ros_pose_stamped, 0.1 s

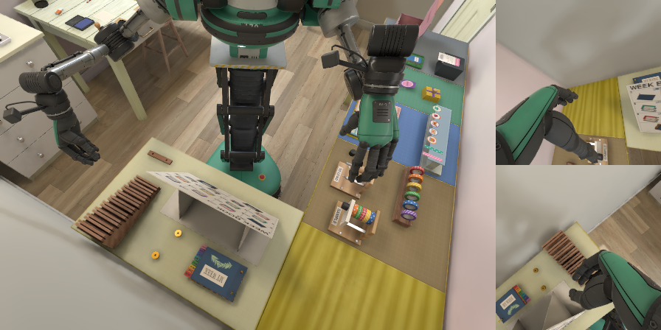R 448 -457 1104, 39 66 -64, 4 -70 -71, 15, tips 15 32 125, 21 62 125, 4 61 125, -12 62 122, -28 65 109. L 540 203 1295, 0 0 -100, -100 0 0, 96, tips 15 12 123, 21 -106 124, 4 -106 125, -13 -107 122, -28 -104 102. Base. Camera 824 -46 1739, -49 5 -87, 2 100 5
right_pose: {position: {x: 0.4485, y: -0.4572, z: 1.1037}, orientation: {x: -0.903, y: 0.060, z: -0.190, w: 0.380}}
right_gripper: {position: 0.0148}
right_thumb: {thumb_x: 0.0147, thumb_y: 0.0319, thumb_z: 0.1247}
right_index: {index_x: 0.0211, index_y: 0.0621, index_z: 0.1252}
right_middle: {middle_x: 0.0044, middle_y: 0.0614, middle_z: 0.1250}
right_ring: {ring_x: -0.0125, ring_y: 0.0624, ring_z: 0.1218}
right_little: {little_x: -0.0278, little_y: 0.0646, little_z: 0.1090}
left_pose: {position: {x: 0.5403, y: 0.2030, z: 1.2952}, orientation: {x: -0.707, y: 0.707, z: 0.001, w: 0.000}}
left_gripper: {position: 0.0960}
left_thumb: {thumb_x: 0.0151, thumb_y: 0.0120, thumb_z: 0.1231}
left_index: {index_x: 0.0211, index_y: -0.1057, index_z: 0.1242}
left_middle: {middle_x: 0.0040, middle_y: -0.1062, middle_z: 0.1253}
left_ring: {ring_x: -0.0126, ring_y: -0.1069, ring_z: 0.1215}
left_little: {little_x: -0.0282, little_y: -0.1044, little_z: 0.1022}
base: {forward: 0.0000, left: 0.0000, turn_left: 0.000}

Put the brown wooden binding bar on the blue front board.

right_pose: {position: {x: 0.4485, y: -0.4573, z: 1.1038}, orientation: {x: -0.903, y: 0.060, z: -0.190, w: 0.380}}
right_gripper: {position: 0.0185}
right_thumb: {thumb_x: 0.0147, thumb_y: 0.0264, thumb_z: 0.1257}
right_index: {index_x: 0.0206, index_y: 0.0696, index_z: 0.1272}
right_middle: {middle_x: 0.0044, middle_y: 0.0584, middle_z: 0.1230}
right_ring: {ring_x: -0.0125, ring_y: 0.0605, ring_z: 0.1204}
right_little: {little_x: -0.0277, little_y: 0.0646, little_z: 0.1090}
left_pose: {position: {x: 0.5403, y: 0.2027, z: 1.2953}, orientation: {x: -0.707, y: 0.707, z: 0.001, w: 0.000}}
base: {forward: 0.0002, left: 0.0002, turn_left: 0.000}
